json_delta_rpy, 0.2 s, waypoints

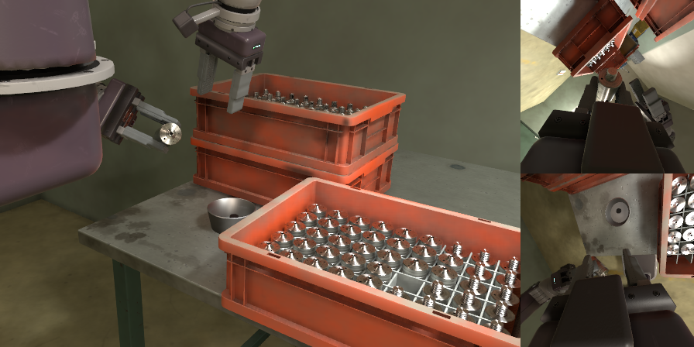R 517 7 281, 15 32 -94, 0 -95 -32, 55. L 461 77 212, 28 -91 -31, 62 -7 78, 35. Camera -93 -479 446, 78 51 -36, 56 -83 3

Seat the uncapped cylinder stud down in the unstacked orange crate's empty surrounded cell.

{"right": {"position": {"x": -30.0, "y": -8.0, "z": 15.8}, "rotation": {"roll": 7.5, "pitch": 1.0, "yaw": 1.3}}, "left": {"position": {"x": 2.0, "y": -8.0, "z": 6.0}, "rotation": {"roll": -10.3, "pitch": 12.7, "yaw": 2.2}, "grip": 0.26}}
